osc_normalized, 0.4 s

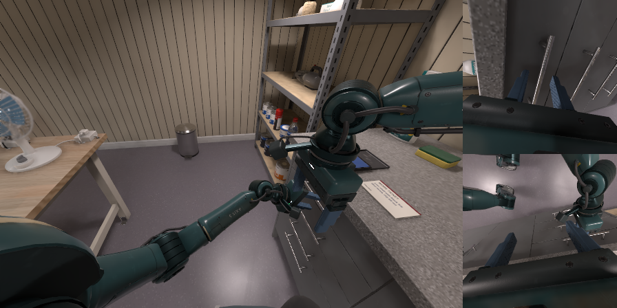R 378 -43 1008, 0 0 -100, 89 46 0, 90. L 565 -103 819, 41 -82 -41, -18 36 -91, 40. Base. Head 20 36. Camera 112 30 1300, 76 28 -59, 34 -94 0

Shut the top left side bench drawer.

[0.000, 0.000, 0.000, 0.000, 0.000, 0.000, -0.64, -0.194, 0.383, 0.194, 0.000, 0.000, 0.000, 0.28, 0.000, 0.000, 0.000, 0.000, 0.000]
